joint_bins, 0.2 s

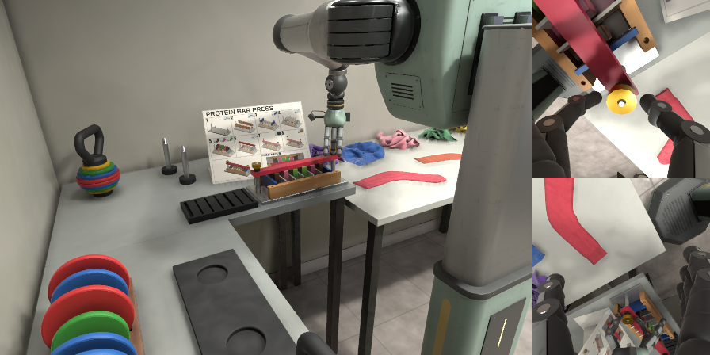R joints 124 54 -125 129 -73 11 10, 420 -271 260, 1 0 -100, -87 49 0, 126, tips 0 -76 145, 23 74 147, 0 74 147, -23 74 147. L joints 91 -3 -111 71 -70 7 -53, 540 -54 128, 0 0 -100, 78 -62 0, 43, tips 0 31 144, 23 -102 129, 0 -30 146, -23 -102 129. Torso joints 898. Base. Camera -487 682 548, 84 -37 -39, -42 -91 -4

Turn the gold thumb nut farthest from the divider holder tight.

126 128 127 128 129 126 128 255 128 128 128 128 128 128 128 128 128 128 128 128 126 129 129 127 128 126 208 87 128 128 128 128 128 128 128 128 128 128 128 128 131 128 128 128
